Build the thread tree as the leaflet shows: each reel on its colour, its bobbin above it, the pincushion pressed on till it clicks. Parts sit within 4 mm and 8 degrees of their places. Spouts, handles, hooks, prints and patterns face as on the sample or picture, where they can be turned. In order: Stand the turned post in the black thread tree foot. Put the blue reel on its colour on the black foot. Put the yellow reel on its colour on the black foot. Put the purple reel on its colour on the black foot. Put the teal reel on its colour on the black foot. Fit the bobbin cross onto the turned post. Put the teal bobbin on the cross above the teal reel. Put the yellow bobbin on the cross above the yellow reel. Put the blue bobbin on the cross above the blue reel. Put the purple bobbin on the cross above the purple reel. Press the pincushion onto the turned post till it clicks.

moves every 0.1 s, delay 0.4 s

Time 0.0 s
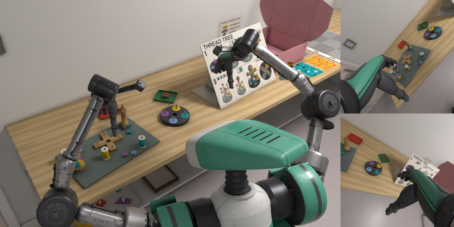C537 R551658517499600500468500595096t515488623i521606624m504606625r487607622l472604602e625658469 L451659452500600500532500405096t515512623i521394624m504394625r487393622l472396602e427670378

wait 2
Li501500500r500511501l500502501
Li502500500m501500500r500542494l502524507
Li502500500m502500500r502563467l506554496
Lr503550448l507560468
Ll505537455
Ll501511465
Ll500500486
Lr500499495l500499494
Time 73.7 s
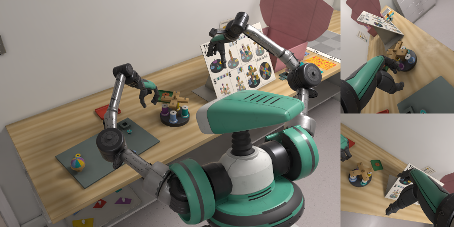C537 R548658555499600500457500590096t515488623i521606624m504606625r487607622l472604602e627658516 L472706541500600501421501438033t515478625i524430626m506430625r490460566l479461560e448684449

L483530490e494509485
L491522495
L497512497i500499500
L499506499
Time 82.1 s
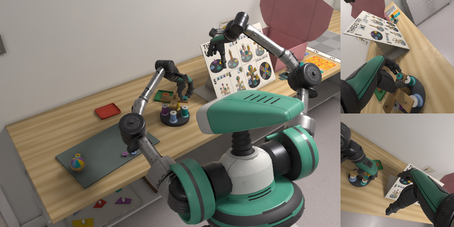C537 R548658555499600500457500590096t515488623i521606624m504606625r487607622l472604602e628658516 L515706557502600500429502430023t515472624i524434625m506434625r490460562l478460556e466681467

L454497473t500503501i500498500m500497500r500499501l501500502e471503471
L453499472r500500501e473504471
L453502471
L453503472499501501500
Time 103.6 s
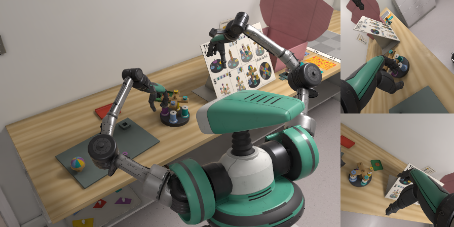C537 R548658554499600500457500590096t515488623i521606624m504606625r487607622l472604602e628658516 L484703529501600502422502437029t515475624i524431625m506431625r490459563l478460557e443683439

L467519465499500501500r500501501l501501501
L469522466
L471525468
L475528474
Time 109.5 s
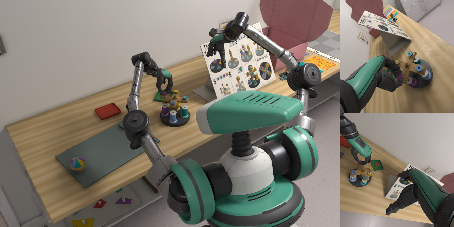C537 R548658554499600500457500590096t515488623i521606624m504606625r487607622l472604602e627658516 L491702561500600500422500437014t515468624i524439626m506440625r490457556l478458551e469679469

L499504501t501493498l501501501
L499504501t502490498i499506499m500503499
L500504500t502488497i499507498m500504499l501500500
L500505499r500499499l500499499
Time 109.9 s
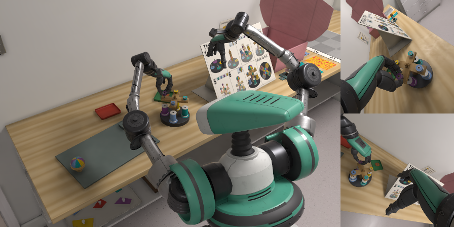C537 R548658555499600500457500590096t515488623i521606624m504606625r487607622l472604602e627658516 L491703561501600500422501437014t515469624i523439625m506440625r489457556l478458551e469679469

L500504500t501490497
L500504500t501491498m500503499
L501504500t501492498i499506498
L500503499m500502499
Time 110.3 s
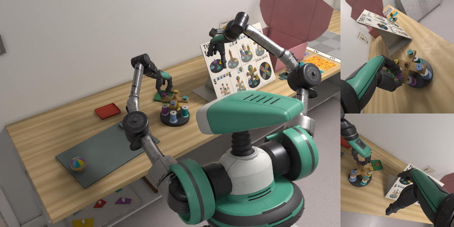C537 R548658555499600500457500590096t515488623i521606624m504606625r487607622l472604602e627658516 L491705562501600500422501437014t515468624i523439626m506440625r490457557l478459552e469681469

L500502499t501493498i500505499
L500500499500500499500
Lt500493498r500501500l501501501
L500500500t500494498m500502499r500501501
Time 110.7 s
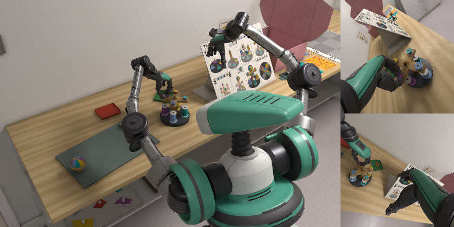C537 R548658555499600500457500590096t515488623i521606624m504606625r487607622l472604602e627658516 L491707562501600500422501437014t515469624i523439625m506440625r490457556l478458551e468682469

L500500500t500496499i499503499m500501499
Lt500499500i500501500m500501500r500499500l500499499
Lt501500500i500499500m500499500r500499499
Lt501501500i500498500m500498500
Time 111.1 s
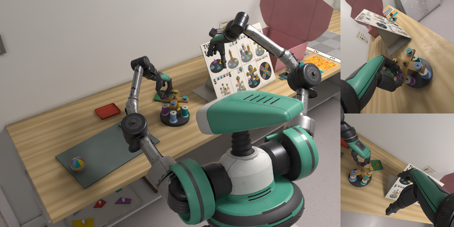C537 R548658555499600500457500590096t515488623i521606624m504606625r487607622l472604602e627658516 L490707561502600501422502437014t515469624i524439626m506440625r490457556l478459551e468682469

Lt500502500i500497500m500497500
Lt500503500i500497500m500497500
Lt500503500i500495500m500495500r500501501l500501501
Lt500501500i500497500r500502504l501502503
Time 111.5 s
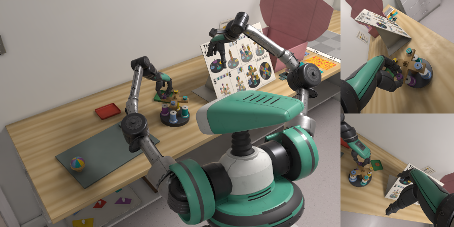C537 R548658555499600500457500590096t515488623i521606624m504606625r487607622l472604602e627658516 L490707562502600500422502437017t515470624i524438626m506439625r490457556l478458551e468682469

Ll501502506
Li499500500r500503504l500501503
L500497499r500501505l500500502
L499491499l500500502
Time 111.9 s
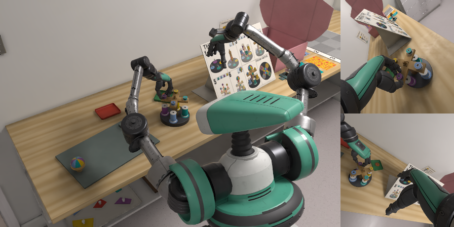C537 R548658555499600500457500590096t515488623i521606624m504606625r487607622l472604602e627658516 L490707562502600500422502437024t515473624i524433626m506435625r490458557l478459551e468682469

L495486495r500499503
L487484486500498500500r500500502
L478485475500497500500r500500502l500500502e472494476
L469489466500496500500
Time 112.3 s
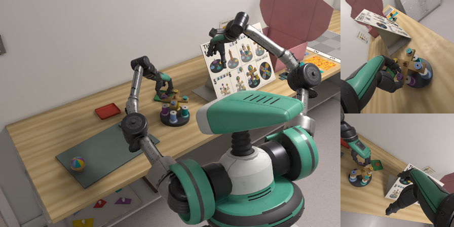C537 R548658555499600500457500590096t515488623i521606624m504606625r487607622l472604602e627658516 L490707561502600500422502437025t515473624i523433626m506433625r490460563l478460556e468682469

L464493461500496500500t500505500i500496499m500496500l501500501
L462496460500496500500t500510500i500491499m500490500
L462498460499496500500t500515500i500486500m500486500l501501501e471504460
L463500460499496500500t500516500i500484500m500484500e475504459
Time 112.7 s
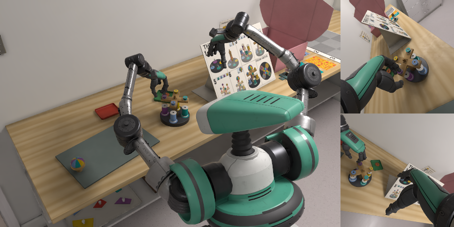C537 R548658555499600500457500590096t515488623i521606624m504606625r487607622l472604602e627658516 L484701554502600501424502435025t515473624i523433626m506433625r490460566l478460558e462680464

L463500460500496500500e478507460
L462501460500496500500e482507461
L462503460499495500500e485508461
L463502460499495500500e489504461
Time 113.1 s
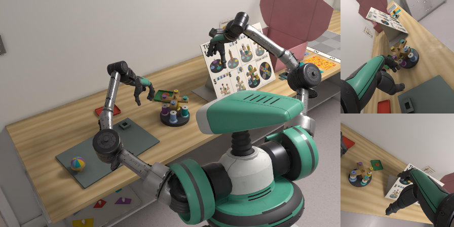C537 R548658555499600500457500590096t515488623i521606624m504606625r487607622l472604602e627658516 L467699537501600501429502430049t515485625i523421625m506421625r490460566l479461559e447681447

L463505459499496500500e491508463
L463502460500496501500
L462508460499496501500
L462506462499496500500
